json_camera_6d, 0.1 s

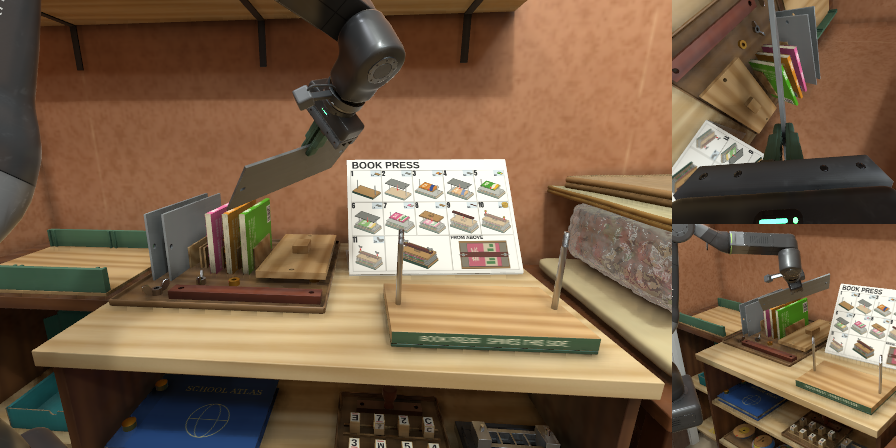R -51 -150 654, -46 43 78, -57 -82 11, 4. Base. Camera 1118, 0 -97 -24
{"arm": {"position": [-0.051, -0.150, 0.654], "rotation": [-0.685, 0.391, -0.615, -0.567, -0.816, 0.113], "gripper": 0.004}, "base": [0.000, 0.000, 0.000]}

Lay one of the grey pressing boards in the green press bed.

{"arm": {"position": [-0.001, -0.134, 0.626], "rotation": [-0.780, 0.352, -0.517, -0.462, -0.881, 0.097], "gripper": 0.000}, "base": [0.000, 0.000, 0.000]}
